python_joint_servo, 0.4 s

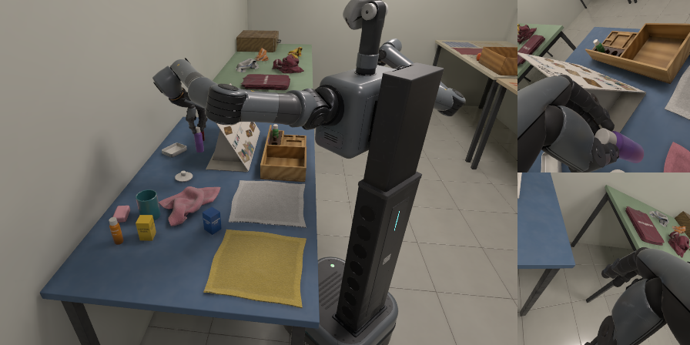R joints -36 58 53 136 76 -81 11, 372 -479 265, 0 0 -100, 100 0 0, 96, tips 17 -13 122, 29 106 123, 6 107 125, -18 107 121. L joints 24 104 -20 102 135 -76 -60, 468 400 257, -8 4 -100, -32 95 7, 14, tips 17 -31 124, 25 -61 124, 6 -61 125, -14 -43 57. Torso joints 661. Base. Camera -599 968 789, 66 -54 -52, -63 -78 -1
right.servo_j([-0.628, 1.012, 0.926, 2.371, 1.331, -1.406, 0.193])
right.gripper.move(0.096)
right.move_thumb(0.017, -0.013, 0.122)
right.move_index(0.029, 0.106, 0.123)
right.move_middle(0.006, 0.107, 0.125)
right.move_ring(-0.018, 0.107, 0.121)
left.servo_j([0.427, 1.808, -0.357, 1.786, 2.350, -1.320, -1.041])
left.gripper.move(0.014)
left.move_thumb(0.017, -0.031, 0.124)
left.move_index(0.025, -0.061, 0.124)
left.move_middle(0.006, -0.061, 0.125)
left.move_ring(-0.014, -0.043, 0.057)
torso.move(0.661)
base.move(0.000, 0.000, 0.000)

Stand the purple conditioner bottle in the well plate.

right.servo_j([-0.628, 1.012, 0.925, 2.370, 1.331, -1.406, 0.193])
left.servo_j([0.557, 1.708, -0.349, 1.946, 2.316, -1.432, -0.986])
left.gripper.move(0.000)
left.move_thumb(0.018, -0.043, 0.120)
left.move_index(0.025, -0.056, 0.122)
left.move_middle(0.006, -0.052, 0.121)
left.move_ring(-0.014, -0.043, 0.056)
